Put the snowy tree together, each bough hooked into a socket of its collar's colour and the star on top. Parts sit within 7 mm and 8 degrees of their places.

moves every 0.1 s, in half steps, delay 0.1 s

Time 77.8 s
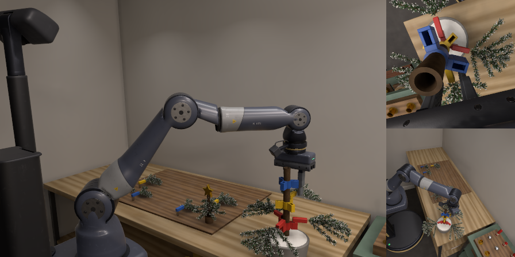C511 R573598488501600500424501565030e488532483

R466456554494498500500
R458458572491498499500
R453476584494500496500
R455496588497500491500
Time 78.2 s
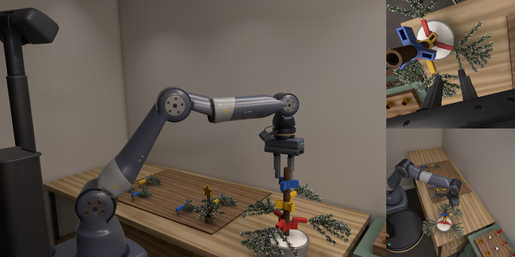C511 R566589499501600496423503564030e482527488

R457516587499498492500
R457532587500498494500
R458544585499500498500
R459548582499500504500
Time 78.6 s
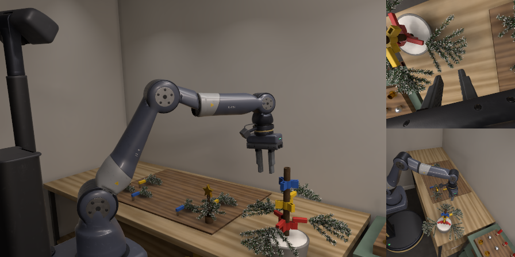C511 R557592518507600494423509564030e473522496

R458554580497500510500
R458556579493500511500
R457554577490500514500
R455554577489500517500
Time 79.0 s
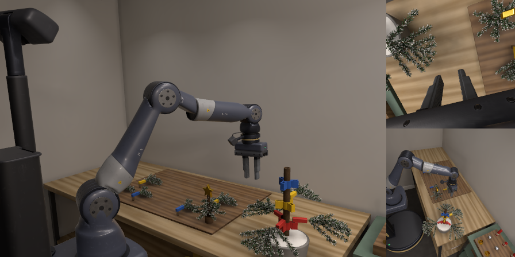C511 R547605538500600490423506563030e475527508

R455552575487500517500
R453552576486500520500
R453550576485500518500
R451548577485500518500
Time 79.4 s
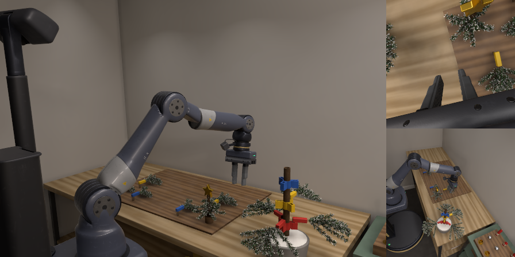C511 R537617555487597480422502563030e480538521

R452544574486500515500
R453542572488500513500
R460534561491500510500
R467528550496500506500
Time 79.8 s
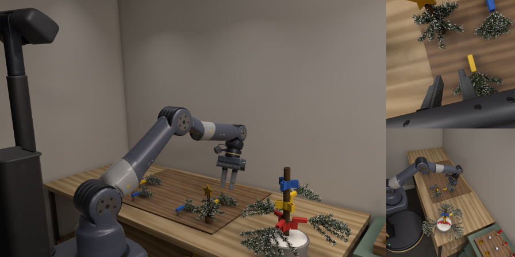C511 R528626570477593471422501563030e481549532

R475522537499500503500
R483514523
R491506512500500500500
hold
